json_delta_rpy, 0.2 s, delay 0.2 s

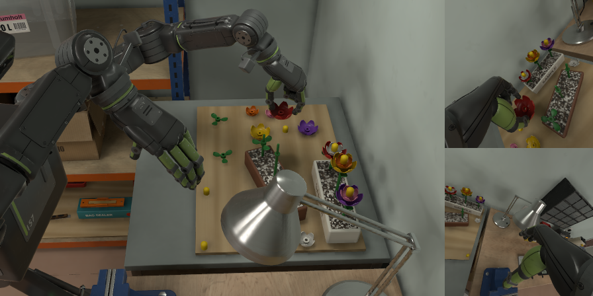R 401 -50 396, 0 0 -100, 97 -25 0, 96, tips 15 -12 123, 21 106 124, 4 106 125, -13 107 122, -28 104 102. L 601 338 214, -3 2 -100, -99 15 3, 27, tips 15 -16 124, 15 -73 125, 7 -44 67, -10 -42 59, -22 -40 54. Base. Camera 567 -610 998, -9 71 -70, 99 13 0

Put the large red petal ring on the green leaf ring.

{"left": {"position": {"x": -6.5, "y": -3.7, "z": -2.7}, "grip": 0.13}}
